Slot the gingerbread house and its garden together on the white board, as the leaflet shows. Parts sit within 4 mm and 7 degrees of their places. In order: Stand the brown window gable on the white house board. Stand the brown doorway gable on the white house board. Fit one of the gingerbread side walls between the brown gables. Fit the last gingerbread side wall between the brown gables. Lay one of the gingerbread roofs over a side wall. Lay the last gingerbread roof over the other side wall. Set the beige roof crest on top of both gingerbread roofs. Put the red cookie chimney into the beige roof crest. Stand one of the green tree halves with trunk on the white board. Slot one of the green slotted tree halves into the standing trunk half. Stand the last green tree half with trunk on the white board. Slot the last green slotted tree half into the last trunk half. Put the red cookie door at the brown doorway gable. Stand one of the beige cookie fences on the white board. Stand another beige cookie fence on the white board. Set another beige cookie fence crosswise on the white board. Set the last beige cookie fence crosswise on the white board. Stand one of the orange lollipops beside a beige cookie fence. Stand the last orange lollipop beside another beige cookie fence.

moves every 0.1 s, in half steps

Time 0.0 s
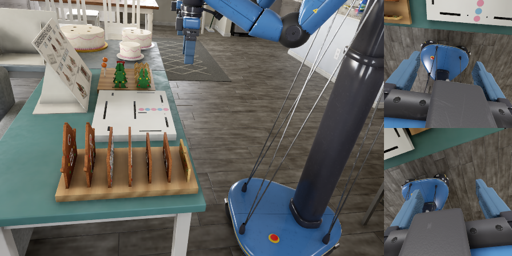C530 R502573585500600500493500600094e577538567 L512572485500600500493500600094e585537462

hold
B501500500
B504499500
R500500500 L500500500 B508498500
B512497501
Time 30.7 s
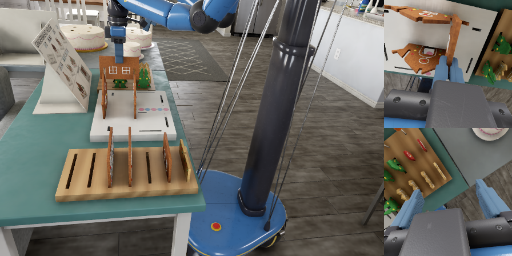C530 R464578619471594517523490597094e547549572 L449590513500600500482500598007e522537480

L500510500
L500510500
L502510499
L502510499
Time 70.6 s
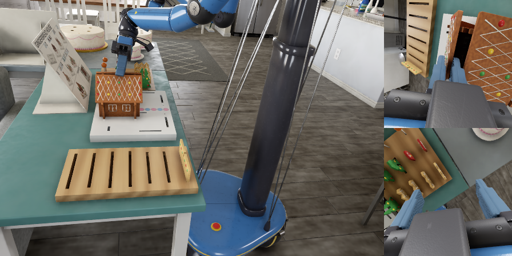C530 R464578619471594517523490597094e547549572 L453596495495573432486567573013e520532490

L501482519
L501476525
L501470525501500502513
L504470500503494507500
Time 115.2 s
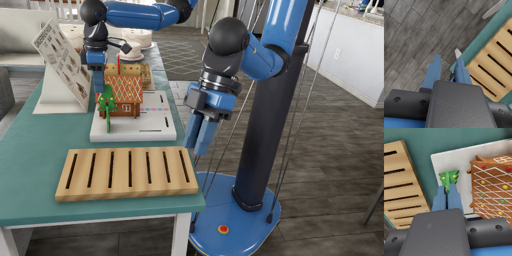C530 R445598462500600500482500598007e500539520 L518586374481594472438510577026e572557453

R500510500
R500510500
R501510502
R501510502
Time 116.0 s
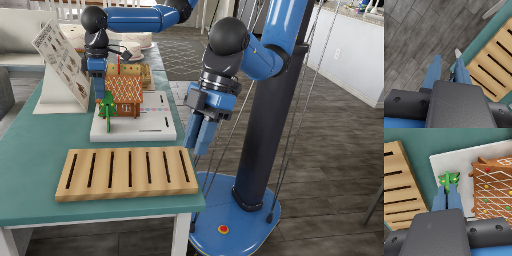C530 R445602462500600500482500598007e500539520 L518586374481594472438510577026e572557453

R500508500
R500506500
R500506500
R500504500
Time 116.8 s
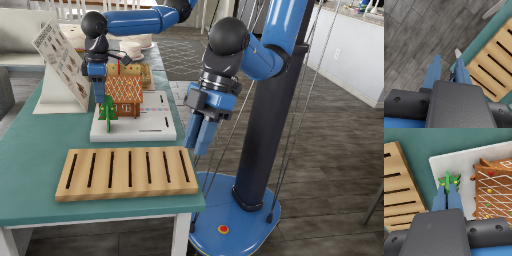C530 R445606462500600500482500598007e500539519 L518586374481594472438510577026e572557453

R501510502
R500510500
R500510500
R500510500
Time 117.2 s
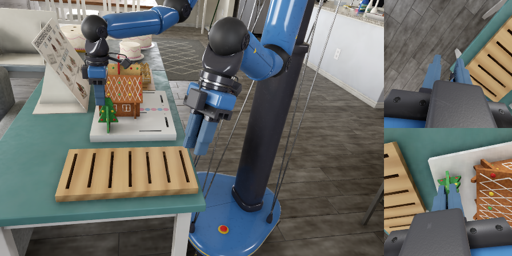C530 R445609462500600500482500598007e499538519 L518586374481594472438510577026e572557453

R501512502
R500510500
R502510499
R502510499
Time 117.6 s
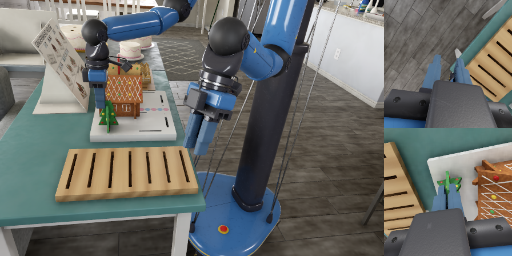C530 R445611462500600500482500598007e499538519 L518586374481594472438510577026e572557453

R500510500
R500510500
R501510502
R500510500
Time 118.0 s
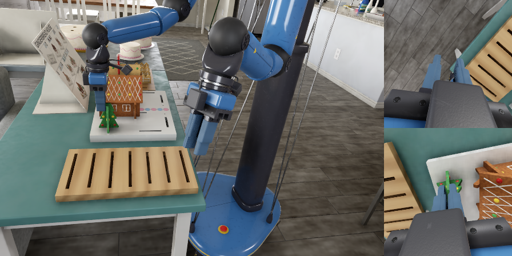C530 R445614462500600500482500598007e499538519 L518586374481594472438510577026e572557453

R500510500
hold
hold
R500500500500500500519
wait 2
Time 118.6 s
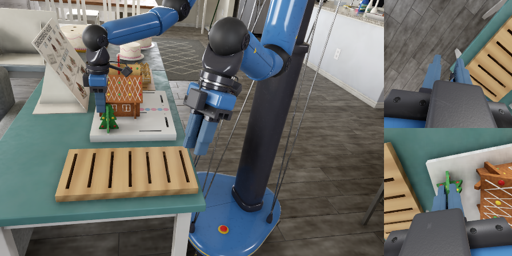C530 R445615462500600500482500598007e498537518 L518586374481594472438510577026e572557453

hold
hold
hold
R499494503
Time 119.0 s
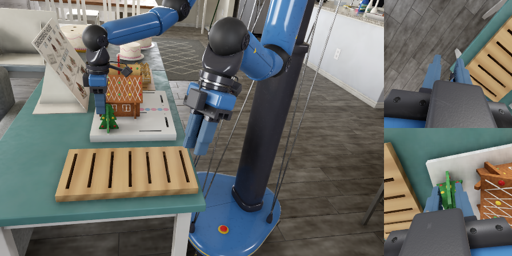C530 R445615462500600500482500598026e499537518 L518586374481594472438510577026e572557453

R495472510499498503500
R493446520500498504500
R492428533500496506500
R488418546499494509500
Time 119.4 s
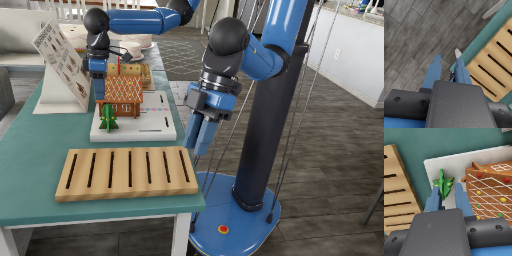C530 R443602467496600499479500598026e502542523 L518586374481594472438510577026e572557453

R484414558497496510500
R483416567499496509500
R482424576499494509500
R482434585499496509500
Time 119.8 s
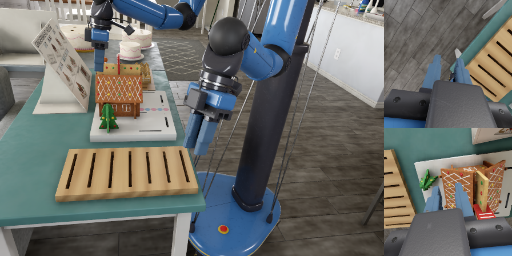C530 R439584483489599497476500597026e505547532 L518586374481594472438510577026e572557453

R481456593499496509500
R484476601498496507500
R486496606
R489510609
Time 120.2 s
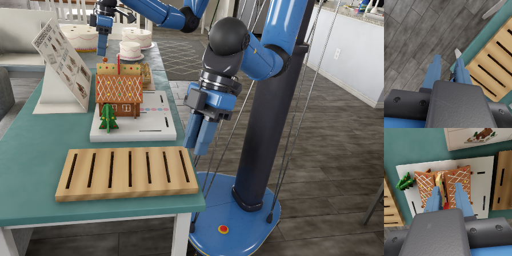C530 R436580502485599495474501596026e509551543 L518586374481594472438510577026e572557453

R495520607
R497528607503500497500
R498534606503502492500
R502538604503504492500
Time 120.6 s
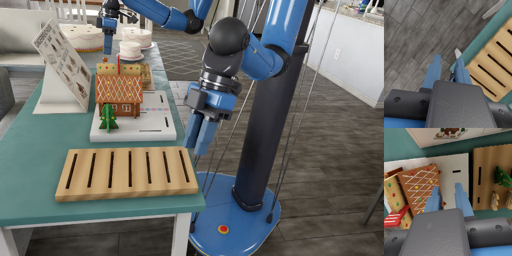C530 R435587529489599496475501597026e514554552 L518586374481594472438510577026e572557453

R504540604503504492500
R503542602503504492500
R504544599503504492500
R506544597503504492500
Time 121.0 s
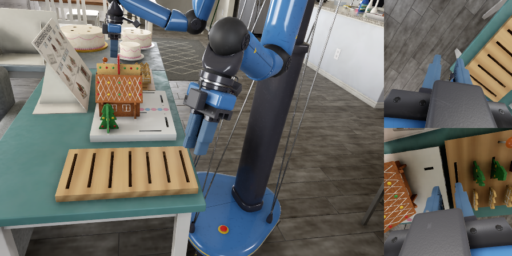C530 R436595549494600498477501597026e517555557 L518586374481594472438510577026e572557453

R505542590503504492500
R505540580503506492500
R504534565502504495500
R504526548503502497500
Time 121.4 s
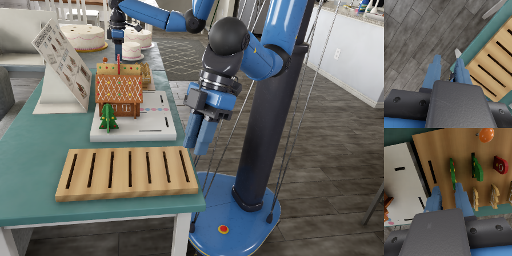C530 R437605568500600499480501598026e517555561 L518586374481594472438510577026e572557453

R503516525
R500506506
R499502498
R499500498
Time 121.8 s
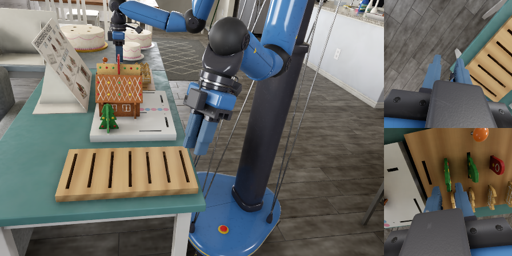C530 R437607569500600500481500598026e516555562 L518586374481594472438510577026e572557453

hold
hold
R500514500500502500500
R500530500
R500536500
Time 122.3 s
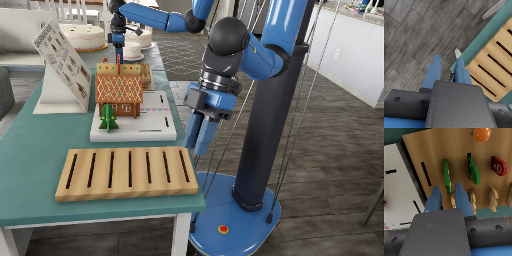C530 R437610569500600500481500598026e516555562 L518586374481594472438510577026e572557453

R500532500
R502522499
R503512501
R501504502
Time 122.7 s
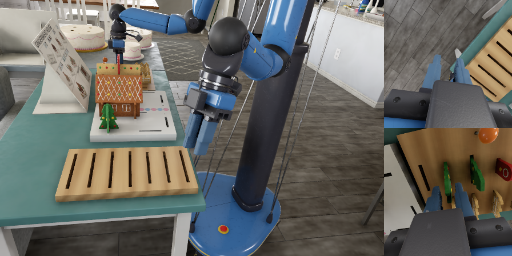C530 R437615569500600500481500598026e517555562 L518586374481594472438510577026e572557453

hold
hold
R500500500500500500482
hold
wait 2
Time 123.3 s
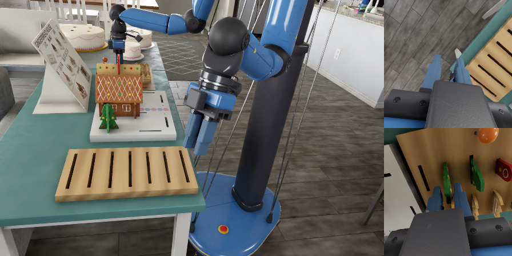C530 R437615570500600500481500598015e517555562 L518586374481594472438510577026e572557453

hold
hold
hold
hold
R500486500
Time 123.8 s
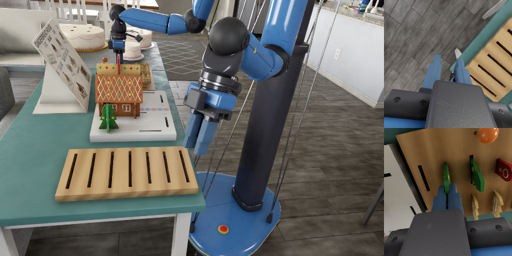C530 R437615570500600500481500598007e517555562 L518586374481594472438510577026e572557453

R500472500
R500458500
R501450497500498500500
R500452494500492500500
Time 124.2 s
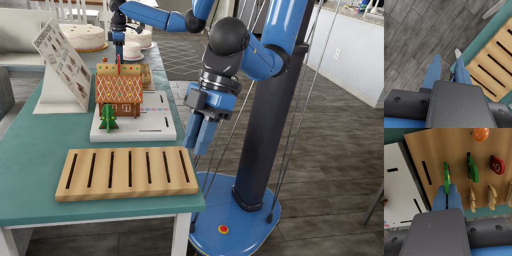C530 R437606569500600500480500598007e517555562 L518586374481594472438510577026e572557453

R500462489500484500500
R500472483500476500500
R498480479500470500500
R499484477499466498500
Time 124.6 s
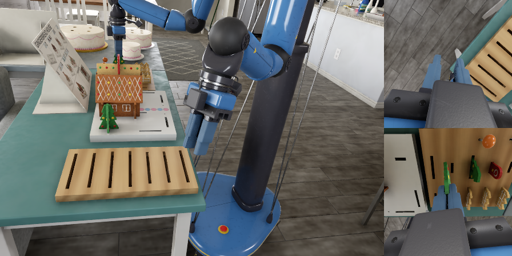C530 R437600565500600500461500592007e516555561 L518586374481594472438510577026e572557453

R500490472499464498500
R499494470500462500500
R501498470500462500500
R502500467500462500500
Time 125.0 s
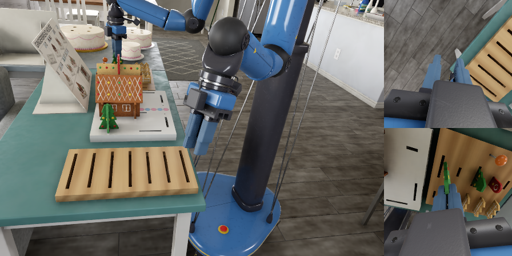C530 R437599559500600500436500577007e515555560 L518586374481594472438510577026e572557453

R501504465500462500500
R500506466500462500500
R500506466500462500500
R500508466498462501500
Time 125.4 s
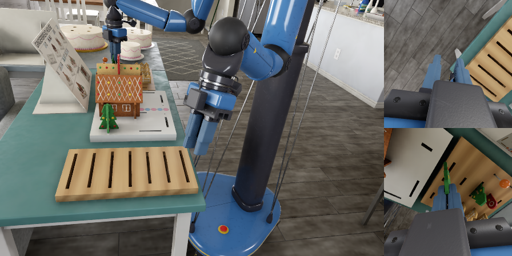C530 R437600551500600501416500555007e515555558 L518586374481594472438510577026e572557453

R499510464498462501500
R499510464500462500500
R500510466500462500500
R500512468500464500500
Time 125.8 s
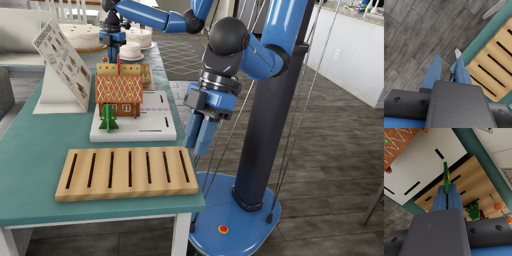C530 R437602544500600500405500531007e515555556 L518586374481594472438510577026e572557453

R501512470500464500500
R499512470500462500500
R500512472498462501500
R499512475498466501500
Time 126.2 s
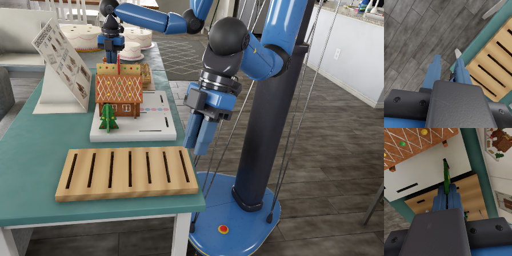C530 R437606537500600500400500500007e514554554 L518586374481594472438510577026e572557453

R500512478500470500500
R500510483500474500500
R499508487500480500500
R500506494500490500500
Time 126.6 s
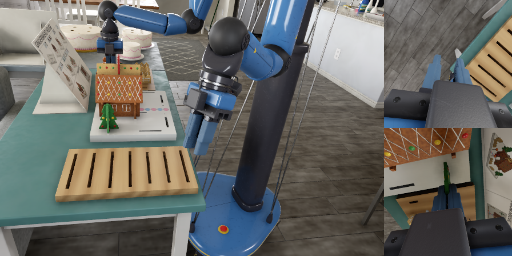C530 R437608533500600500402500482007e514554553 L518586374481594472438510577026e572557453

R501506497
hold
hold
hold
R500502500
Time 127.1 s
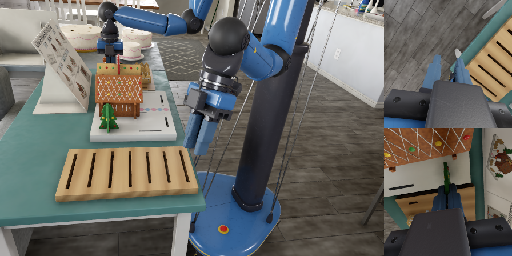C530 R437609533500600500402500482007e514554553 L518586374481594472438510577026e572557453

R501506502
R501506502
R500506500
R500506500
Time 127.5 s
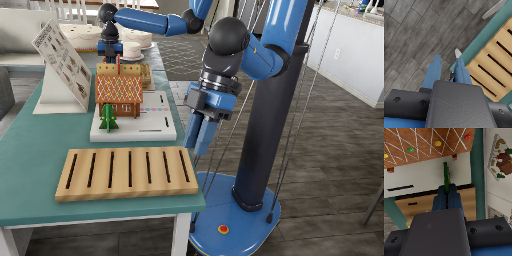C530 R437610533500600500402500482007e514554553 L518586374481594472438510577026e572557453

R500504500
R500504500
R500504500
R500506500
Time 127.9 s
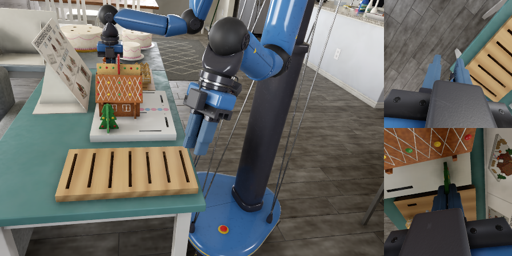C530 R437611533500600500402500482007e514554553 L518586374481594472438510577026e572557453

R500508500
R500510500
R500510500
R500510500
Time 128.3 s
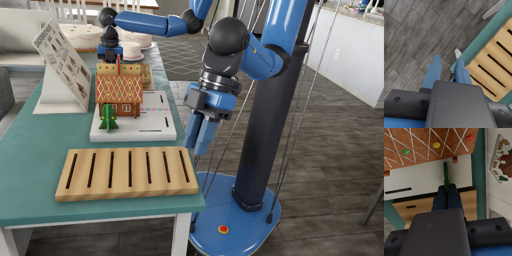C530 R437614533500600500402500482007e514554553 L518586374481594472438510577026e572557453

R501510502
hold
R500502500
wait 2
R500500500500500500519
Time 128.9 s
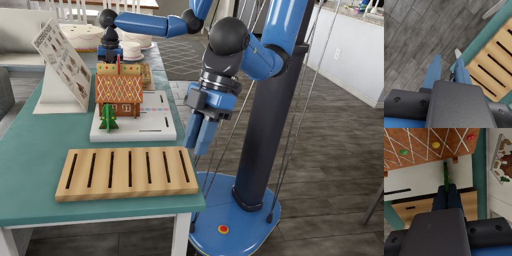C530 R437615533500600500402500482007e514554553 L518586374481594472438510577026e572557453

hold
hold
hold
hold
hold
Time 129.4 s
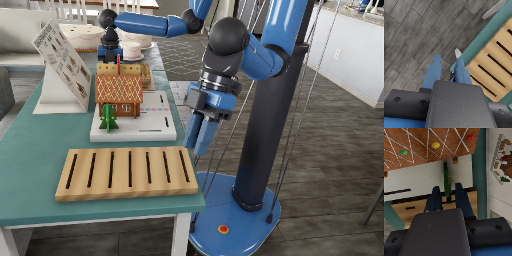C530 R437615533500600500402500482026e514554553 L518586374481594472438510577026e572557453

R500484506500504500500
R498456518498510501500
R496442527496520501500
R496444534496526501500
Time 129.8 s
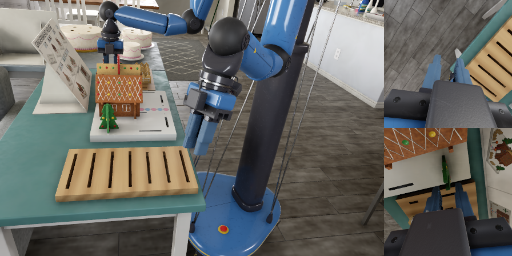C530 R436607536499600499400499490026e514554554 L518586374481594472438510577026e572557453

R497454537498532501500
R496464540498536501500
R495476543497536503500
R493484543497538503500
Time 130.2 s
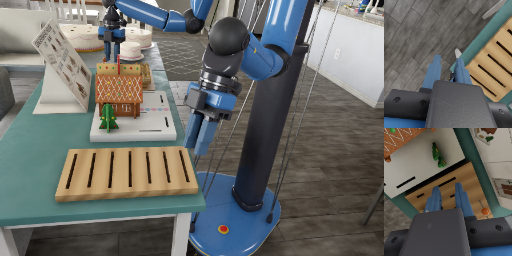C530 R435599545497600497401497516026e515555557 L518586374481594472438510577026e572557453

R493492543496538501500
R494498545496536501500
R494502545497536503500
R494506545497538503500
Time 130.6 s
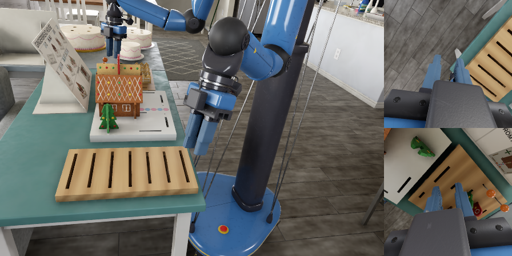C530 R434598555494600495410497544026e516555559 L518586374481594472438510577026e572557453

R494510545497538503500
R494512545497538503500
R494514545497538503500
R496516545496538501500
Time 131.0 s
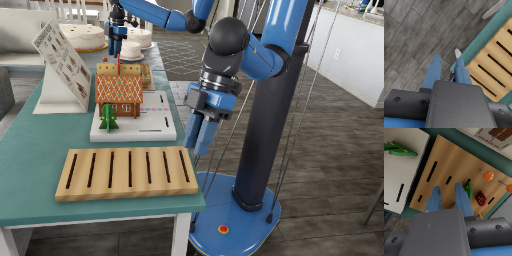C530 R433600564491599495425496566026e517555562 L518586374481594472438510577026e572557453

R495518543496536501500
R493518542497536503500
R494518539497538503500
R495516536497538503500
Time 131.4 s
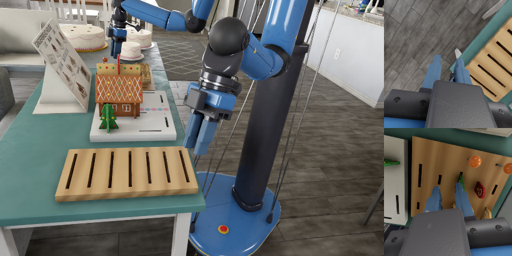C530 R431605575487599495450498586026e517555563 L518586374481594472438510577026e572557453

R496516534497536503500
R496516529497534503500
R497514525497530503500
R499512520498524501500
